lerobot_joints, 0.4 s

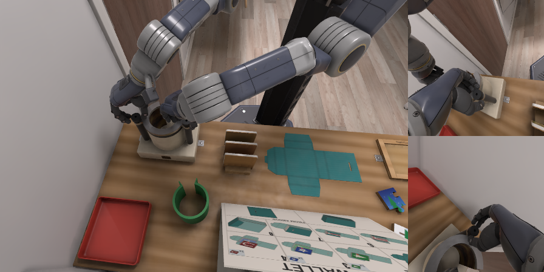R joints -17 35 -1 57 -30 -71 60, 617 -123 168, 0 1 -100, 80 -60 -1, 28, tips 16 25 124, 24 68 125, 6 68 125, -10 43 57, -23 42 52. L joints -11 40 -5 49 40 -84 -84, 520 -10 168, 0 0 -100, 11 99 0, 31, tips 15 -24 125, 21 -69 126, 4 -70 125, -13 -70 122, -28 -72 110. Torso joints 744. Base. Camera 704 263 640, -33 -37 -86, -72 69 -2
{"right_j1.pos": -17.2, "right_j2.pos": 35.1, "right_j3.pos": -1.3, "right_j4.pos": 56.7, "right_j5.pos": -30.2, "right_j6.pos": -71.1, "right_j7.pos": 59.9, "right_grip.pos": 29, "right_thumb_x.pos": 15.5, "right_thumb_y.pos": 25.2, "right_thumb_z.pos": 124.1, "right_index_x.pos": 24.2, "right_index_y.pos": 67.8, "right_index_z.pos": 125.0, "right_middle_x.pos": 5.9, "right_middle_y.pos": 68.4, "right_middle_z.pos": 125.1, "right_ring_x.pos": -10.5, "right_ring_y.pos": 42.9, "right_ring_z.pos": 57.0, "right_little_x.pos": -22.5, "right_little_y.pos": 41.9, "right_little_z.pos": 51.8, "left_j1.pos": -10.9, "left_j2.pos": 39.9, "left_j3.pos": -5.2, "left_j4.pos": 49.4, "left_j5.pos": 40.0, "left_j6.pos": -84.2, "left_j7.pos": -83.8, "left_grip.pos": 32, "left_thumb_x.pos": 15.4, "left_thumb_y.pos": -23.6, "left_thumb_z.pos": 124.6, "left_index_x.pos": 21.1, "left_index_y.pos": -69.3, "left_index_z.pos": 125.6, "left_middle_x.pos": 3.7, "left_middle_y.pos": -69.6, "left_middle_z.pos": 125.2, "left_ring_x.pos": -12.5, "left_ring_y.pos": -70.4, "left_ring_z.pos": 121.9, "left_little_x.pos": -27.8, "left_little_y.pos": -72.2, "left_little_z.pos": 109.6, "t1.pos": 743.7, "forward.pos": 0.0, "left.pos": 0.0, "turn_left.pos": 0.0}

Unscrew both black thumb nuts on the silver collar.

{"right_j1.pos": -18.8, "right_j2.pos": 37.8, "right_j3.pos": -0.9, "right_j4.pos": 52.8, "right_j5.pos": -33.3, "right_j6.pos": -74.9, "right_j7.pos": 67.7, "right_grip.pos": 28, "right_thumb_x.pos": 15.8, "right_thumb_y.pos": 26.5, "right_thumb_z.pos": 124.2, "right_index_x.pos": 24.2, "right_index_y.pos": 67.9, "right_index_z.pos": 125.0, "right_middle_x.pos": 5.8, "right_middle_y.pos": 68.5, "right_middle_z.pos": 125.1, "right_ring_x.pos": -10.5, "right_ring_y.pos": 42.9, "right_ring_z.pos": 57.0, "right_little_x.pos": -21.6, "right_little_y.pos": 41.9, "right_little_z.pos": 51.6, "left_j1.pos": -10.7, "left_j2.pos": 43.3, "left_j3.pos": -6.2, "left_j4.pos": 44.0, "left_j5.pos": 41.3, "left_j6.pos": -86.8, "left_j7.pos": -90.5, "left_grip.pos": 32, "left_thumb_x.pos": 15.2, "left_thumb_y.pos": -23.9, "left_thumb_z.pos": 124.6, "left_index_x.pos": 21.4, "left_index_y.pos": -68.8, "left_index_z.pos": 125.6, "left_middle_x.pos": 3.7, "left_middle_y.pos": -69.6, "left_middle_z.pos": 125.2, "left_ring_x.pos": -12.5, "left_ring_y.pos": -70.5, "left_ring_z.pos": 121.9, "left_little_x.pos": -27.8, "left_little_y.pos": -72.4, "left_little_z.pos": 109.6, "t1.pos": 743.8, "forward.pos": 0.0, "left.pos": -0.2, "turn_left.pos": 0.0}
